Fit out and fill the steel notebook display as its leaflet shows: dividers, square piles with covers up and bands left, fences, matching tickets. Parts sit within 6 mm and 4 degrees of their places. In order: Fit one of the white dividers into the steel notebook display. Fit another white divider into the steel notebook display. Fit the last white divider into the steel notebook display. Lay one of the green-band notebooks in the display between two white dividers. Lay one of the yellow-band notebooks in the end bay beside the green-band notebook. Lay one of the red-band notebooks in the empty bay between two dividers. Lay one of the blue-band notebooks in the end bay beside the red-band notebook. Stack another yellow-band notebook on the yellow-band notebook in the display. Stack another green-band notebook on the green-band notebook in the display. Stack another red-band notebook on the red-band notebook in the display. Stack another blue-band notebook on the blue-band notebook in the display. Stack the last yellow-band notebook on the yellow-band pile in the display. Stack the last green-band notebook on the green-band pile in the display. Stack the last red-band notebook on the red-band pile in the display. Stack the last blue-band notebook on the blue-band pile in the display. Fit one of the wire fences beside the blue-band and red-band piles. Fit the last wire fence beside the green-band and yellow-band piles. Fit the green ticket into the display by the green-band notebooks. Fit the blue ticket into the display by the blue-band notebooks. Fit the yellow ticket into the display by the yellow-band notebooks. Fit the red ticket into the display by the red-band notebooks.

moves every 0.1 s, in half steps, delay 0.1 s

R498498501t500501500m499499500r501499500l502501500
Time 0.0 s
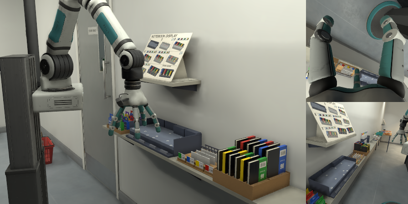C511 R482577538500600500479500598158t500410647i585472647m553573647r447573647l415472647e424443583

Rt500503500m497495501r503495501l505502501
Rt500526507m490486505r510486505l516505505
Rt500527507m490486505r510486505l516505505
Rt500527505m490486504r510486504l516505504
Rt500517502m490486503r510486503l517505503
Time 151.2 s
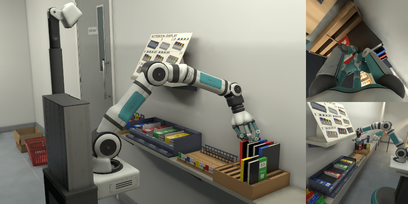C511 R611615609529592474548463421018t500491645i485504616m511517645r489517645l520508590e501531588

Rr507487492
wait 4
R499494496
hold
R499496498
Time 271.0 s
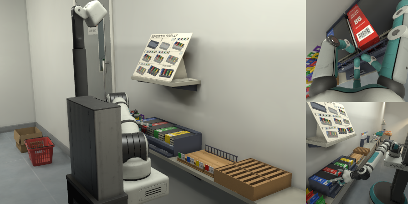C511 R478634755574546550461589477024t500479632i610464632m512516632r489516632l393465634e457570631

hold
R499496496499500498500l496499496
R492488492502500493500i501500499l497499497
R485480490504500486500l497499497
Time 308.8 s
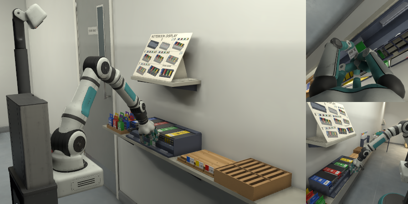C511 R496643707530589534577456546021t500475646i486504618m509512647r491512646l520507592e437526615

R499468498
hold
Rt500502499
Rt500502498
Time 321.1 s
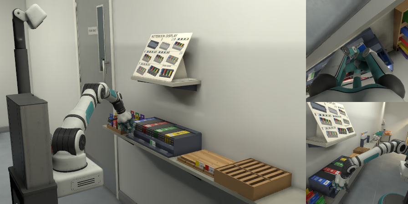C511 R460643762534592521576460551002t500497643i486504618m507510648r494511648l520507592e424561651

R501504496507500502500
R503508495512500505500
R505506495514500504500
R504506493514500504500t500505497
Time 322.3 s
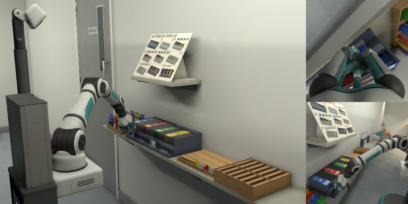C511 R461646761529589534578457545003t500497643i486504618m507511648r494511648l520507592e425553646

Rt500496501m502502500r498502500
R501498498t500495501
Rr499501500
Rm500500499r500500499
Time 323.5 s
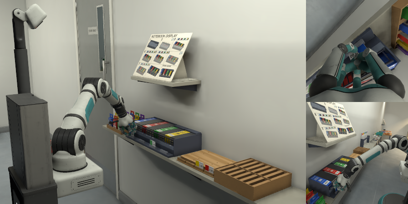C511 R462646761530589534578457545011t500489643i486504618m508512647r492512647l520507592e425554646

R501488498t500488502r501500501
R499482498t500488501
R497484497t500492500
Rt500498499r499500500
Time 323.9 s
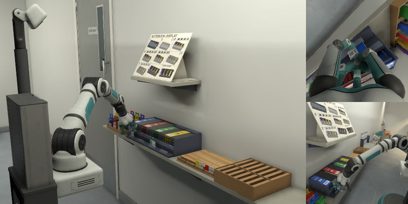C511 R462644761529589534578457545020t500476645i486504618m509512647r493512648l520507592e425553646

Rt500503497r498500499
Rt500505497m501501500r498501499
Rt500505497m501501499
R499496496t500504497
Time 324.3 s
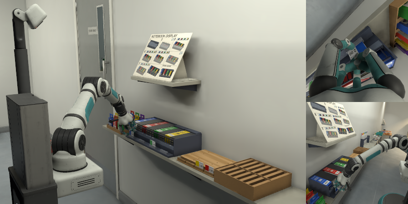C511 R461644761529589534578457545019t500477642i486504618m509512647r491512647l520507592e425552645

R497496497
R497496497
R496496495
R497492497
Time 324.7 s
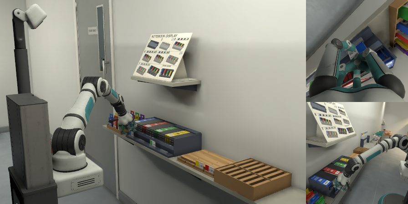C511 R461644761529589534578457545018t500481640i486504618m509513646r491513647l520507592e425552645

R499484496
R499472496t500499501
R499466496
R499476498t500498502
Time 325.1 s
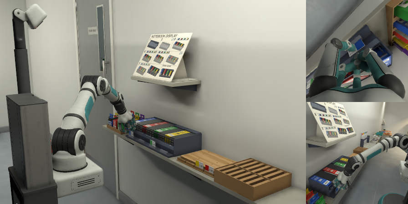C511 R461640761529589534578457545019t500480640i486504618m509513646r491513647l520507592e425551644

R499492498t500498502
Rt500498502
Rt500498502
R496490493t500498502
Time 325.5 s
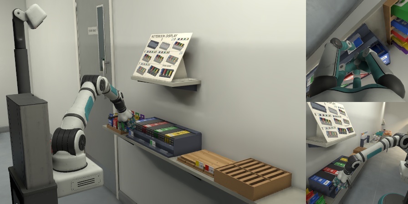C511 R461638761529589534578457545020t500478643i486504618m509513646r491513647l520507592e425550644

R483470484
R476456474501498502500t500499501
R491462461500496506500
R516476448496496509500
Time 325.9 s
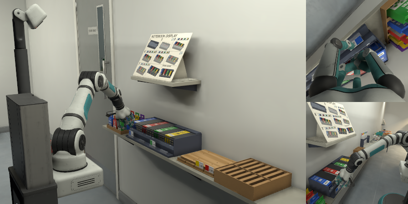C511 R457632757528589535578458546021t500476645i486504618m509513646r491513647l520507592e423545640

R546488429491496511500
R567492413488496510500
R575494404488498510500
R574496400490498509500
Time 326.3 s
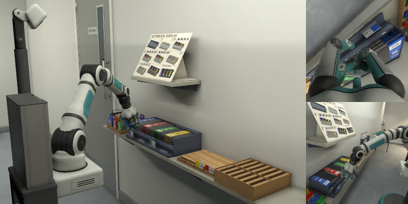C511 R468630741520593530580467550021t500476645i486504618m509513646r491513647l520507592e428536631

R573496398490498509500
R573496398490500507500
R571496397491500507500
R568496396491500507500
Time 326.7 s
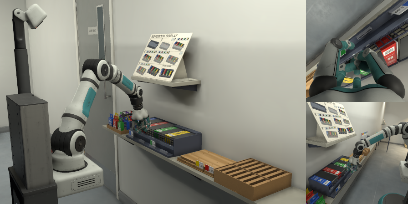C511 R483630721515596524581474553021t500476645i486504618m509513646r491513647l520507592e434529621

R566494394493500506500
R564494395495500505500
R564496395495500504500
R563498393495500504500
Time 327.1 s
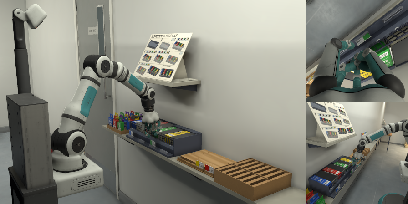C511 R499629695510598520582481554021t500476645i486504618m509513646r491513647l520507592e438524610

R563498393
R568500394499502502500
R571502397500502500500
R574504400501500498500
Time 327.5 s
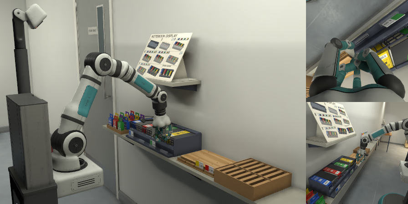C511 R514630672507598519583484554021t500476645i486504618m509513646r491513647l520507592e441521600

R577506404503500497500
R580510407503502495500
R583512410504502493500
R585512412506502490500
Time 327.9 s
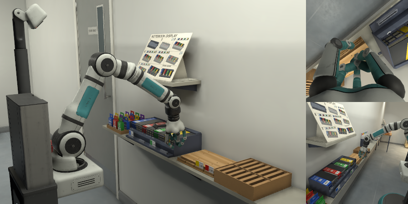C511 R531632651510597521582480553021t500476645i486504618m509513646r491513647l520507592e447521593

R585512412505502488500
R582512415505502488500
R570512424505502488500
R554508441504502491500
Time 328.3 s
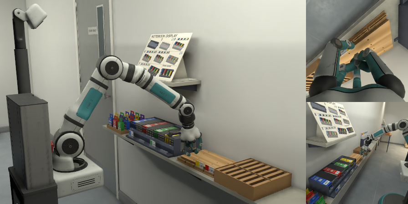C511 R550635633518595525581471551022t500476645i486504618m509513646r491513647l520507592e454524588

R529502469
hold
hold
hold
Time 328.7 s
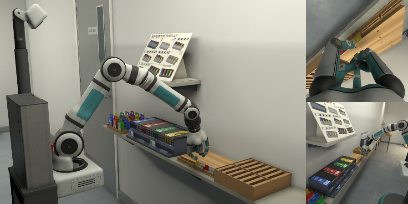C511 R555636627521594526580468550022t500476645i486504618m509513646r491513647l520507592e458525585

hold
hold
R496498501
hold
hold
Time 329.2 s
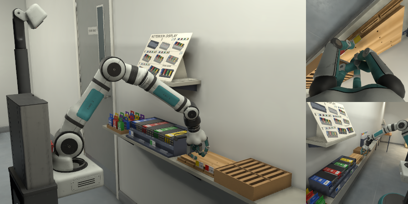C511 R555636627521594526580468550022t500476645i486504618m509513646r491513647l520507592e458525585

hold
R499520498502500499500t500502498
R498540501
R498540501
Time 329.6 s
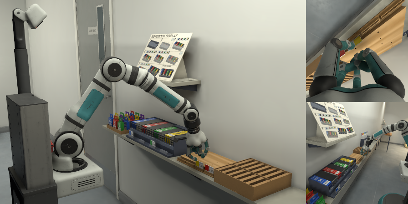C511 R555639627521594527580468550021t500477644i486504618m509513646r491513647l520507592e458526586

R498530499t500501499
R499526498499500498500
R499524498
R499514498
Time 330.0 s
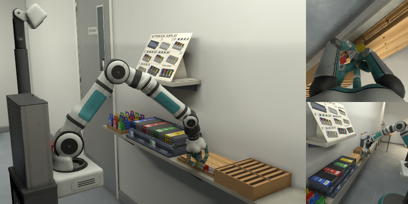C511 R555646627521594527580468550020t500479642i486504618m509513646r491513647l520507592e462528587

hold
R498498499
hold
Rt500502502m498498500r501498500
hold
Rt500502502
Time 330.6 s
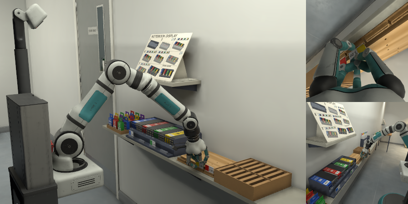C511 R555648627522594527580467550020t500479642i486504618m509513646r491513647l520507592e462529587

Rt500502502m499498500r502498500
Rt500502502m499498500r502498500
Rt500502502m499498500
Rt500503501m498498500r502498500
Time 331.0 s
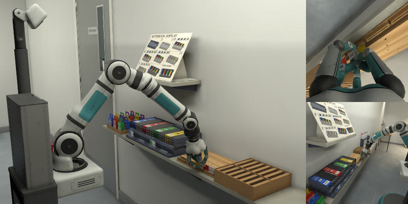C511 R555648627522594527580467550015t500481645i486504618m508511647r492511647l520507592e462529587

Rt500505500m498498500r502497499
Rt500506499m498498500r502497499
Rt500507497m498497499r503496498
Rt500508496m497497498
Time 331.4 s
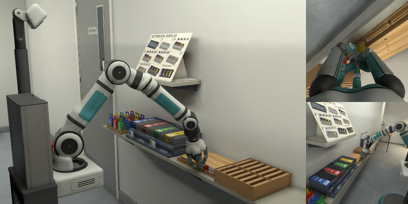C511 R555648627522594527580467550008t500486646i486504618m507509647r493509647l520507592e462529587

Rt500508496m497497498r503497498
Rt500508496
Rt500509495
hold
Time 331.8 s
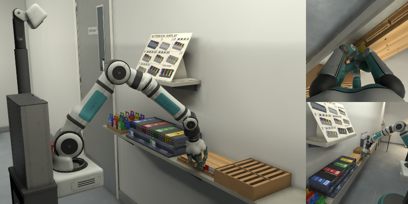C511 R555648627522594527580467550002t500493644i486504618m507507647r493507647l520507592e462529587

Rt500509495m496497498r505496497
Rm496497498r505496497
Rt500509495m495497498r506496497
Rm495496497r505496497
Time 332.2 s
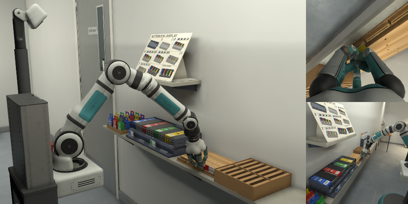C511 R555648627522594527580467550002t500495643i486504618m506509648r494509648l520507592e462529587

R499490498t500509495
R499472498
R499456498
R498452499
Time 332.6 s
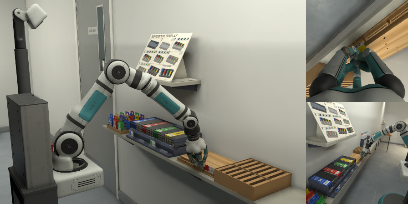C511 R555645627522594527580467550002t500497643i486504618m506510648r494510648l520507592e461528587

R498462499
R500480500
hold
hold
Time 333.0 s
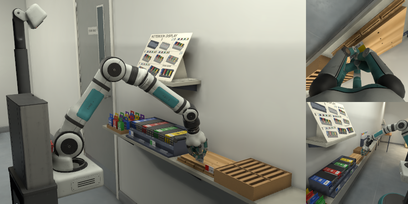C511 R555638627522594527580467550002t500497643i486504618m506510648r494510648l520507592e458526586

hold
R472490525498502501500
R444480553494502500500
R425480573491502498500
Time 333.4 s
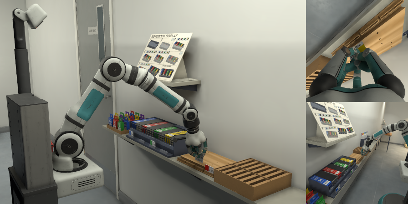C511 R553637630521594526581468550002t500498643i486504618m506511648r494511648l520507592e457525586

R417486582491502498500
R411490583493502498500
R409494584493502498500
R409498584495502495500
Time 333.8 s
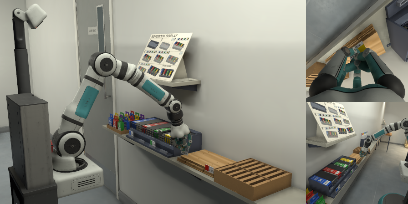C511 R535634647523595519581470551002t500498643i486504618m506511648r494511648l520507592e446520591

R414500585498500492500
R425504588500498492500
R439508592502498491500
R461514590504498491500
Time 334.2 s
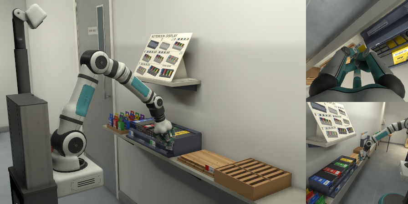C511 R517634666529594516579467552002t500498643i486504618m506511648r494511648l520507592e438519597

R480518576506498490500
R494510543
hold
R499496496
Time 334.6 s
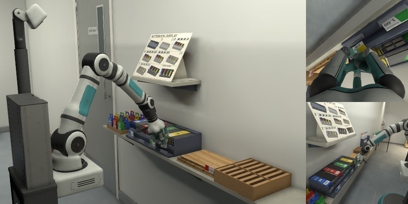C511 R512638683535592518576461552002t500498643i486504618m506511648r494511648l520507592e438522605

R499498496
hold
hold
hold
R501498496
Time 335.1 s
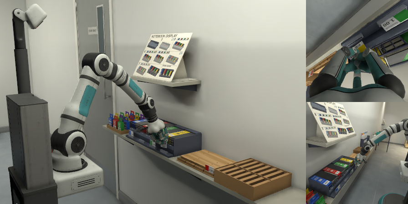C511 R511638683534592519576461552002t500498643i486504618m506511648r494511648l520507592e438522605

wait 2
R499498498
hold
R499504498500498500500
R502516499498496499500
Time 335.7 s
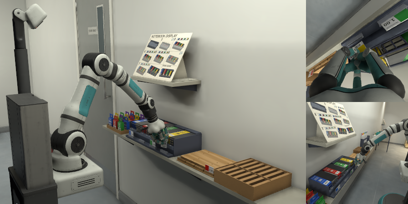C511 R512638683534592519576461552002t500498643i486504618m506511648r494511648l520507592e438522605

R502520499
R502514499
R501506498
R502502499
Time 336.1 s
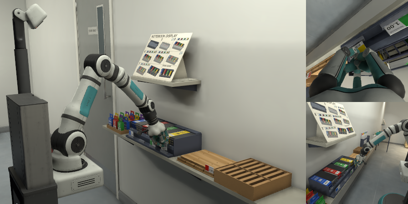C511 R512642683535592518575461553002t500498643i486504618m506511648r494511648l520507592e439523607

R502502501
R501502502
R498502501
R496502501502498501500
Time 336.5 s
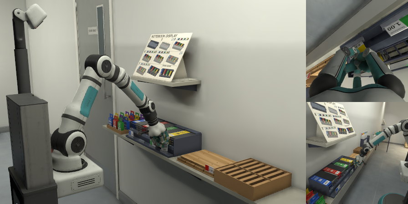C511 R512643684535592518575461553002t500498643i486504618m506511648r494511648l520507592e440524608

R496502501
R498500499502500499500
hold
hold
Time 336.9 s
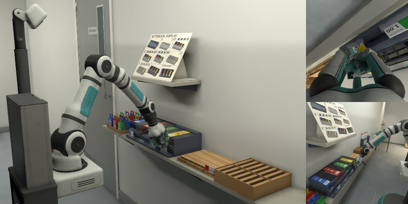C511 R512643684534592520575461553002t500498643i486504618m506511648r494511648l520507592e440524608

hold
R499502496507500504500
R500506494515498508500
R502508493517498508500
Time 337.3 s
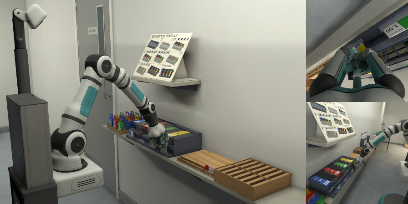C511 R512644684532592523576460552002t500498643i486504618m506511648r494511648l520507592e440524607

R504508493516500504500
R505508495515500502500
R507506494513500503500t500502498m497496497r504495497
hold
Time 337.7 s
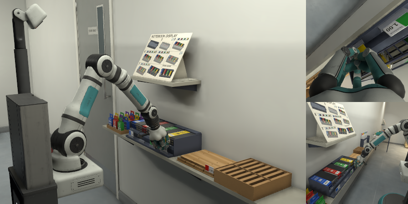C511 R512646683529590533577457548002t500498643i486504618m506511648r494511648l520507592e442523605

R504500499
R502500499502500499500m497496498
hold
hold
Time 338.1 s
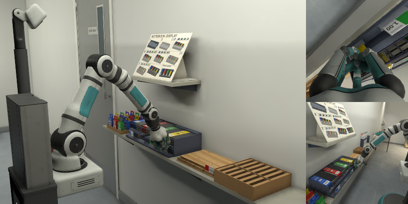C511 R513646683529589535577457547003t500497643i486504618m506511648r494510648l520507592e442523605

Rt500496501m500500499r498502500
Rt500495501m502502500
Rm501501500r498502500
Rt500495501r498502500
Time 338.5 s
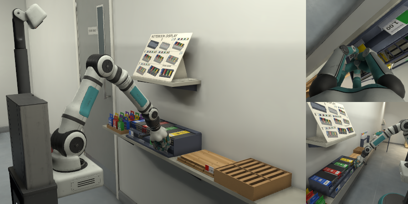C511 R513646683529589536577457546007t500493643i486504618m507511648r492511648l520507592e442523605

Rt500495501r498502500
hold
Rt500495501
Rr499503500
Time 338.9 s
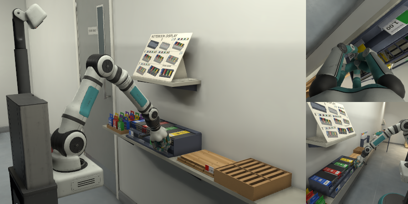C511 R513646683529589536577456546010t500490643i486504618m508512648r491512647l520507592e442523605

Rt500495501r500503500
Rt500495501r500504500
Rt500495501
Rt500495501r500504500
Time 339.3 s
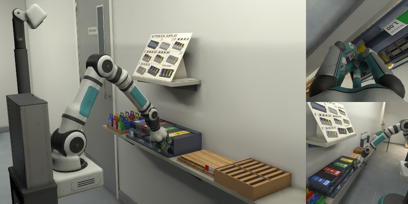C511 R513646683529589536577456546014t500485644i486504618m508512648r491512647l520507592e442523605

Rt500493500r499505501
R501490498
R499482498r497507503
R499484498r496507503
